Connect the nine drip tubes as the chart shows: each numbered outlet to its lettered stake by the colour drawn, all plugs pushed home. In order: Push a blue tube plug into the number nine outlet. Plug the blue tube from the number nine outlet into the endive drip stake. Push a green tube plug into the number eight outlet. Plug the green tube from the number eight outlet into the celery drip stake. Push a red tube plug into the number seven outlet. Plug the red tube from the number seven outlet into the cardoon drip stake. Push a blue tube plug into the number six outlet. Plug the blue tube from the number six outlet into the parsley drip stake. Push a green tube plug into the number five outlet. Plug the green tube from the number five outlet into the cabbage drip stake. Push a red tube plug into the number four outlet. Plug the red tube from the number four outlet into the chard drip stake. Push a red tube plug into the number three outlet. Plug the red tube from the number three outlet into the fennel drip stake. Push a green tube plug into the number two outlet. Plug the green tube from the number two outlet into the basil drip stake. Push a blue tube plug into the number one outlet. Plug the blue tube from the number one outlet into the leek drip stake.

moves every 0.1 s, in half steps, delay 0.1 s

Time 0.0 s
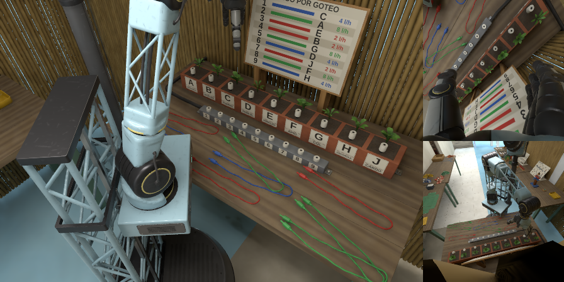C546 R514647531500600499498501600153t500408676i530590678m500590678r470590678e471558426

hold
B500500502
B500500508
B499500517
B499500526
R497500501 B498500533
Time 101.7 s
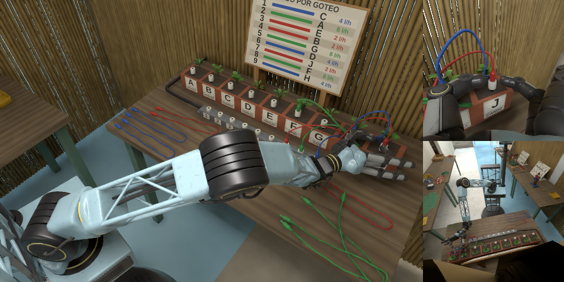C546 R621698432593502538538500407026t500473658i530625657m500522660r470625656e502613350

R379450502496534512500t500503500
R374454515497536514500
R371456522499534515500
R372462528501532516500
R372464532501532519500
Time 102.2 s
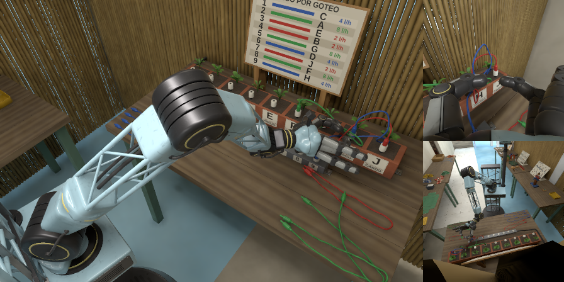C546 R593688434598512514514501401023t500476658i530625657m500522660r470625656e487594360

R372468537503530520500e435446547
R372472541503526520500e438454540
R374476542505522521500e442460537
R373478544507520522500e444464534
R372482546508520520500e449468532
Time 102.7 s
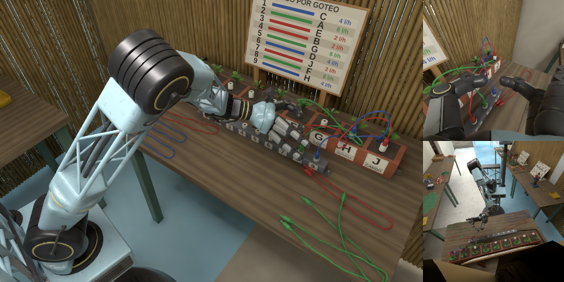C546 R560681444596528494492506401022t500476658i530625657m500522660r470625656e470580371

R374486547509518521500e455476530
R376488550509514521500e459480526
R376490550512514520500e462482525
R375494552512512520500e468488526
R375498554512512520500e474492527
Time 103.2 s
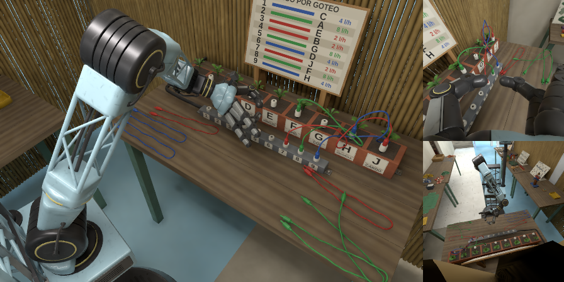C546 R528678456588544485477512403022t500476658i530625657m500522660r470625656e458573378

R377500553515510519500e479494527
R377504553515510519500e482498529
R378508556515510519500e485502533
R377510557515510519500e489506537
R380514557518510518500e493510539
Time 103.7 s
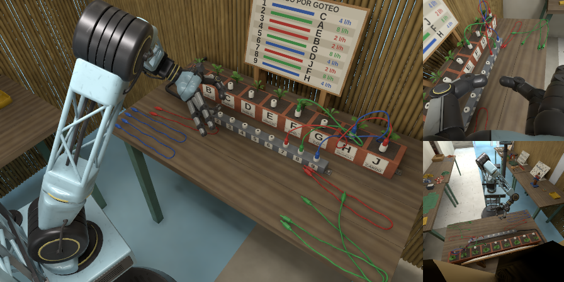C546 R496679469579559484467520408022t500476658i530625657m500522660r470625656e453572385

R380518557518510518500e496512543
R380520557518510518500e495516547
R380522557518510518500e498520551
R382526558518512518500
R383528558517512520500
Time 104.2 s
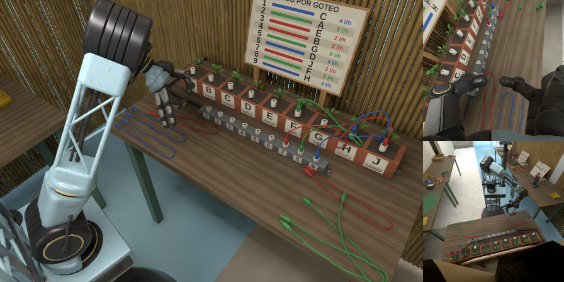C546 R463685486567573488454529416022t500476658i530625657m500522660r470625656e451576400

R383534558517514520500
R384536557518516521500e497534562
R386540558517518523500e499538563
R389542557517518524500e499540563
R391546558516518524500e497542562
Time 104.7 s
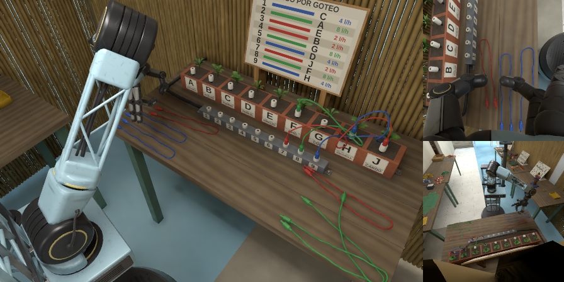C546 R436694499553584491438531428022t500476658i530625657m500522660r470625656e449583413

R391550558517520527500e498546560
R393554557518522530500e502548557
R397558554516524533500
R405562552514524537500
R413564549514522539500
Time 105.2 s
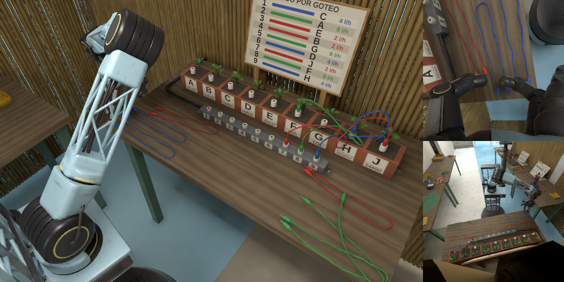C546 R408708513530595495419523446022t500476658i530625657m500522660r470625656e449595429

R429562540513518536500
R446554530511514531500
R466544521508508523500
R482532513505504516500
R493518505
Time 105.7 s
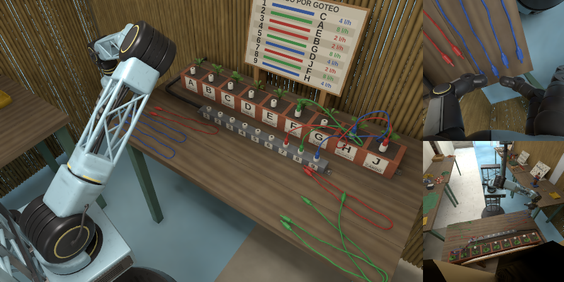C546 R393722522505600501409504459022t500476658i530625657m500522660r470625656e454608437

hold
hold
hold
hold
hold
hold
